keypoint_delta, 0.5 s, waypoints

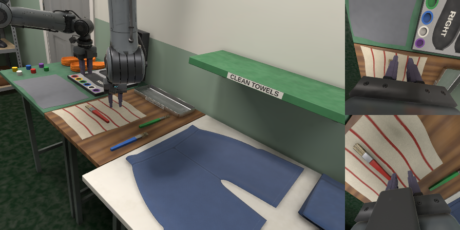R -194 534 995, 0 99 17, 96 -5 28, 30. L -368 456 1149, 0 100 0, 70 0 71, 26. Base. Camera 1426, 6 49 87, 99 -12 0

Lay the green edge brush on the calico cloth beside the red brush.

R615507482545491561543492478 L500500500499500501499500501 B500500500
